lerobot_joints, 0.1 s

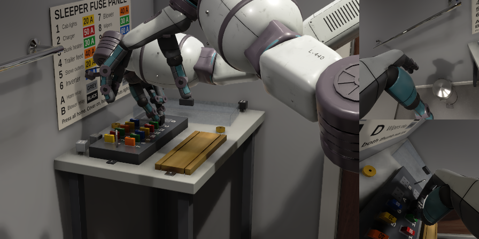R joints 57 4 30 47 -63 -111 73, 679 -517 882, -39 13 -91, -41 -91 5, 7, tips 20 40 152, 23 79 154, 9 56 78. L joints 67 28 -61 109 34 -95 62, 680 6 1100, 0 0 -100, -100 0 0, 119, tips 21 13 152, 30 -130 154, 6 -130 154. Torso joints 568. Base. Camera 625 1117 1408, 0 -95 -31, -100 1 -1
{"right_j1.pos": 56.6, "right_j2.pos": 3.8, "right_j3.pos": 30.4, "right_j4.pos": 46.7, "right_j5.pos": -63.5, "right_j6.pos": -111.1, "right_j7.pos": 72.8, "right_grip.pos": 6, "right_thumb_x.pos": 20.2, "right_thumb_y.pos": 39.9, "right_thumb_z.pos": 152.0, "right_index_x.pos": 23.3, "right_index_y.pos": 78.9, "right_index_z.pos": 154.5, "right_middle_x.pos": 8.8, "right_middle_y.pos": 55.7, "right_middle_z.pos": 78.1, "left_j1.pos": 67.5, "left_j2.pos": 28.1, "left_j3.pos": -61.3, "left_j4.pos": 108.7, "left_j5.pos": 34.3, "left_j6.pos": -94.9, "left_j7.pos": 62.5, "left_grip.pos": 100, "left_thumb_x.pos": 21.4, "left_thumb_y.pos": 13.5, "left_thumb_z.pos": 151.9, "left_index_x.pos": 30.0, "left_index_y.pos": -129.6, "left_index_z.pos": 153.6, "left_middle_x.pos": 5.8, "left_middle_y.pos": -130.1, "left_middle_z.pos": 154.5, "t1.pos": 568.4, "forward.pos": 0.0, "left.pos": 0.0, "turn_left.pos": 0.0}

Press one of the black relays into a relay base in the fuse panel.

{"right_j1.pos": 56.5, "right_j2.pos": 3.7, "right_j3.pos": 30.3, "right_j4.pos": 47.1, "right_j5.pos": -63.4, "right_j6.pos": -111.1, "right_j7.pos": 72.3, "right_grip.pos": 0, "right_thumb_x.pos": 22.2, "right_thumb_y.pos": 55.3, "right_thumb_z.pos": 147.0, "right_index_x.pos": 25.8, "right_index_y.pos": 61.9, "right_index_z.pos": 149.0, "right_middle_x.pos": 8.8, "right_middle_y.pos": 55.7, "right_middle_z.pos": 78.1, "left_j1.pos": 67.7, "left_j2.pos": 28.0, "left_j3.pos": -61.2, "left_j4.pos": 108.7, "left_j5.pos": 34.3, "left_j6.pos": -95.0, "left_j7.pos": 62.5, "left_grip.pos": 100, "left_thumb_x.pos": 21.3, "left_thumb_y.pos": 13.5, "left_thumb_z.pos": 151.9, "left_index_x.pos": 30.0, "left_index_y.pos": -129.5, "left_index_z.pos": 153.6, "left_middle_x.pos": 5.8, "left_middle_y.pos": -130.1, "left_middle_z.pos": 154.5, "t1.pos": 567.8, "forward.pos": -0.1, "left.pos": -0.1, "turn_left.pos": 0.0}
